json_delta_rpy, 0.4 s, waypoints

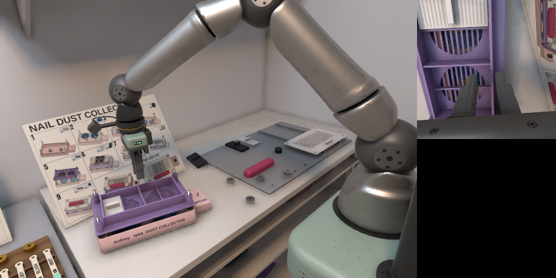R 516 319 132, 0 1 -100, 97 -24 0, 22. Base. Camera -107 587 492, 71 -59 -39, -66 -75 -5

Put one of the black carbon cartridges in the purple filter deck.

{"arm": {"position": {"x": 29.9, "y": -142.2, "z": -6.8}, "rotation": {"roll": -0.2, "pitch": 0.3, "yaw": 3.7}}, "base": {"forward": 0.0, "left": 0.3, "turn_left": 0.0}}
